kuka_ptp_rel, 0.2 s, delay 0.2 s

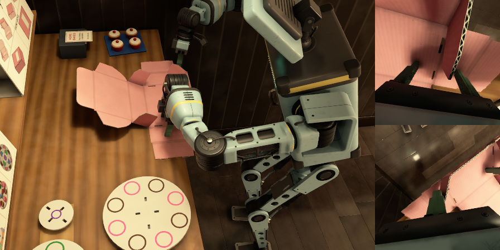R joints 85 68 -65 117 90 -73 55, 454 -272 958, 16 36 -92, 13 91 38, 0. L joints 100 14 -86 91 70 -90 85, 505 15 916, 15 2 -99, -15 99 0, 89. Torso joints 448. Base. Camera 533 1065 2092, -7 -66 -74, -100 3 7

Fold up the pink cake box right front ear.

R: PTP_REL {A1 0.60, A2 -3.79, A3 -0.36, A4 0.85, A5 -2.27, A6 -0.99, A7 4.52}
R: GRIP(0.3)
L: GRIP(89.3)
